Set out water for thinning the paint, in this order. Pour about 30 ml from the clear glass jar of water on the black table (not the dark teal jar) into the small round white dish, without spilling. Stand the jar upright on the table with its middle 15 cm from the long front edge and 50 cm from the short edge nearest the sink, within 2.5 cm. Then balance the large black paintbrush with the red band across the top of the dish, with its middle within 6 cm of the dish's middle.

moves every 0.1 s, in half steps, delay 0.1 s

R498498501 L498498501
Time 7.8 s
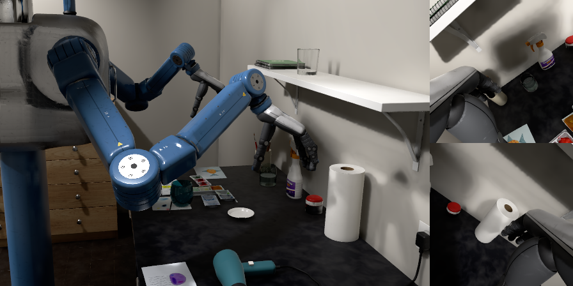C513 R550593592499600500598501520136t521485675i530648677m506649678r482650673l460647646e451578512 L497581744500600500402500479136t521516675i530351677m506351678r482350673l460353646e404575814

R495500505t500503501i500497501m500496500r500496500l500497501 L500500500498498499500t500497501i500503501m500504500r500504500l500503501
R491504513502502499500t500507501i500493501m500493500r500493500l500495503 L502506501497496497500t500493501i500507501m500507500r500507500l500505503
R484512525504504499500t500510501i500490501m500490500r500490500l500493504 L509514502492492494500t500490501i500510501m500510500r500510500l500507504
R475520538506504498500t500511500i500490500m500490500r500490500 L514520504489488491500t500490500i500510500m500511500r500510500
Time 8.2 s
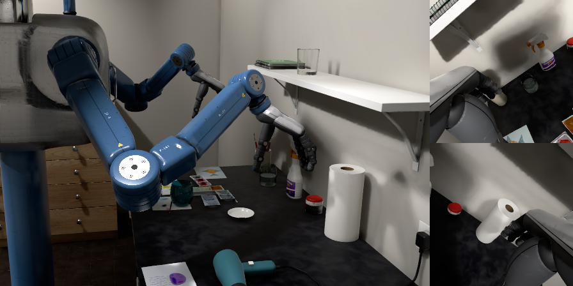C513 R549594594499600501598501519132t521490677i530642678m506644678r482644673l460644648e451579512 L498582744502600498403501478132t522510677i530358678m506356678r482356673l460356648e404576813

R468530555508506498500t500505500i500496500m500495500r500495500l501498501 L520528505484482488500t500490500i500509500m500511500r500511500l500506503
R461536569510508497500t500501500i500500499m500499500r500496500l500497501 L526534505481478485500t500496501i500501500m500501500r500506500l500505502
R458542578512510499500t500505501i500498500m500498500l500497502 L530540504478476481500t500492501i500504500m500502500r500504500l500505502
R456544581512508499500t500502500i500499500l500501500 L532542503478476479500t500498500i500502500m500502500l501500500
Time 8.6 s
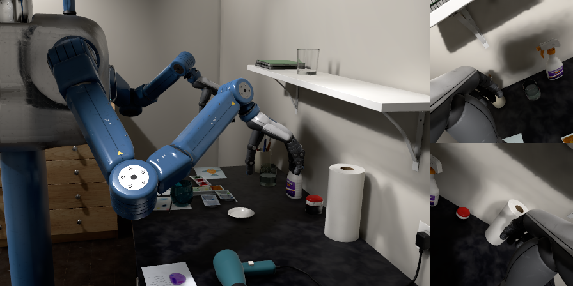C513 R542600606501600507599498514119t521497677i530636678m506637678r482636673l460638651e449586516 L504588744511599487407506465113t522500677i530366678m506365678r482367673l460365652e398581812

R456546581514508498500t500502500i500498500m500499500l500499500 L532544503478474479500i500501500m500502500l500501501
R454546581514510498500t500504500i500497500m500499500l500499501 L532544502478474481500t500496500i500501500m500503500
R454548581512510499500t500499500i500499500 L532544502478474481500t500501500i500500499m500501500l499500500
R456548581512510497500 L532544502478474479500t500497500i500503500m500502500l500501500
